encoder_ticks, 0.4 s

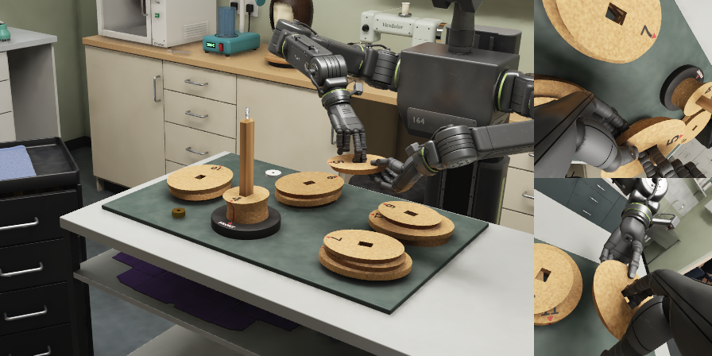R joints 113 33 -106 94 111 -46 -4, 550 -27 1043, 2 3 -100, 50 86 4, 74, tips 13 -11 103, 18 84 106, 3 68 106, -8 33 56, -18 33 50. L joints 94 37 -96 73 -34 65 -80, 576 46 1039, -18 -98 2, -7 3 100, 8, tips 13 -28 104, 18 -49 105, 4 -49 105, -11 -47 102, -23 -45 92. Torso joints 670. Base. Camera 1923 733 1591, -76 -54 -36, -59 81 2
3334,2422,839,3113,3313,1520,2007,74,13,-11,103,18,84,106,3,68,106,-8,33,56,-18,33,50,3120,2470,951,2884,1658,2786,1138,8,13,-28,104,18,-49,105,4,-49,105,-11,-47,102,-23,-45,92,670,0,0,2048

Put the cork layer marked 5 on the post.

3372,2430,794,3161,3266,1554,2115,73,13,-11,104,18,85,106,3,69,106,-8,34,56,-18,33,50,3117,2471,950,2885,1658,2784,1136,0,14,-42,99,18,-40,102,4,-46,104,-10,-44,102,-23,-45,92,673,0,0,2048
